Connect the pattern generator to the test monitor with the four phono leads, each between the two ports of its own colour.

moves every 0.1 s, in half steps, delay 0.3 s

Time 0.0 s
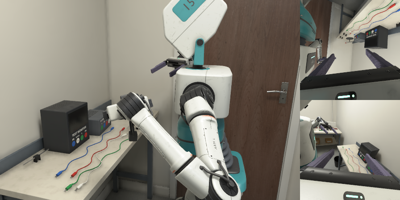C515 R515545572432531434429496570128e574598618 L479566463485533593405522477128e542588371

hold
B500500498
B500500491
B500500482
B500500473
B500500465
R502500501 L499500502 B500500458
B500500450
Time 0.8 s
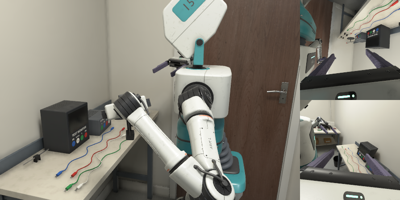C515 R518545574430531436432496573128e577598617 L478566466489533594404522481128e539588372

B500500443
B500500437
B500500432
B500500427
B500500424
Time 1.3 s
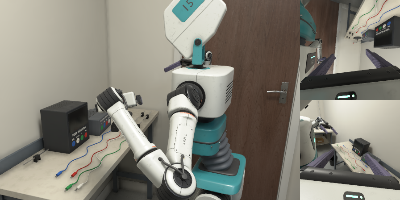C515 R532545581420531448444496583128e598598614 L475566481504533594402522496128e518587378

B500500422
B500500420
R502500501 B500500419
B500500419
R500500500 B500500420
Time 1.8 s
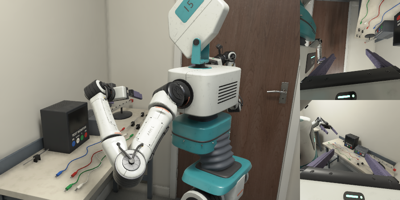C515 R560545588408531475473496596128e630598601 L475566511533533588406522527128e488587397

L500500500 B500500423
B500500426
B500500430
B500500435
B500500441
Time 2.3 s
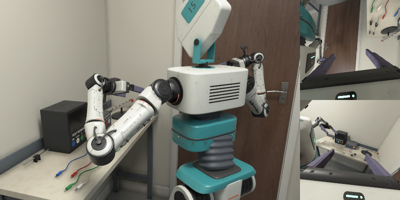C515 R589545586405531504503496600128e660598577 L485566538558533574418522554128e462587426

B500500448
B500500455
B500500462
R497500501 B500500470
B500500479
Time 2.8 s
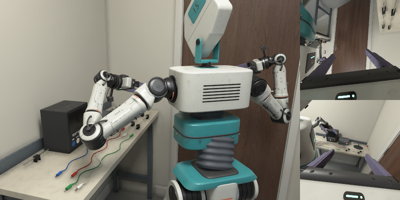C515 R608545580408531524524496597128e677598553 L496566555572533561432522570128e449587453

L498500499 B500500488
B502500496
B510500500
B524500501
B538500500
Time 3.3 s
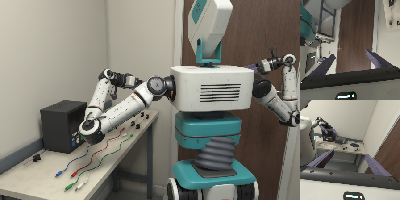C515 R616545575411531533534496594128e682598542 L502566562578533553439522576128e445587465

B549500499
B556500499
L500500500 B558500500
B556500500
B549500500
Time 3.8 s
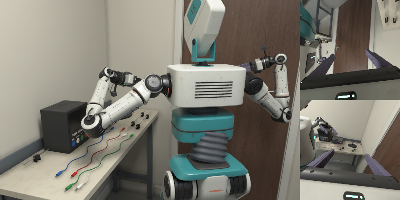C515 R613545593411531533534496594128e679598556 L499566579578533553439522576128e443587480

B539500500
B525500500
B510500500
B501500504
B498500512
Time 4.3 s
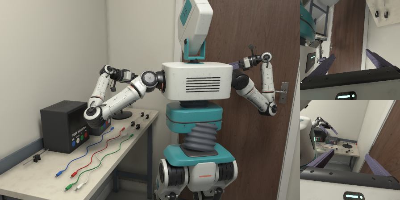C515 R608545620411532533534496594128e674598584 L494566606578533553439522576128e438587508

B499500523
B500500533
R497500501 L498500499 B501500542
B501500549
B501500557
